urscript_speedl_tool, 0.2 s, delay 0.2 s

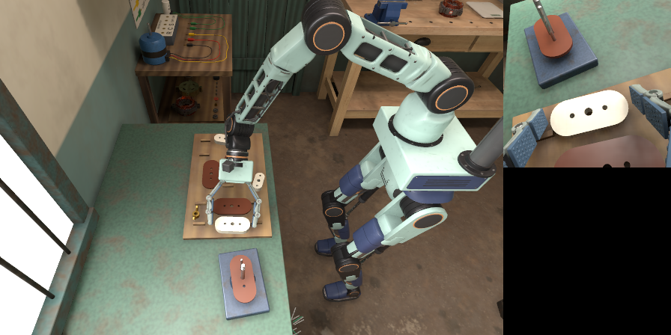R -29 775 452, -5 69 -72, -100 -4 3, 114. Base. Camera 814, 3 76 65, 100 -3 0

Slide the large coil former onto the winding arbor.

speedl(in_tool([0.000, 0.000, 0.000, 0.00, 0.00, 0.00]), a=5)
rq_move(88)
set_base([0.000, 0.000, 0.00])
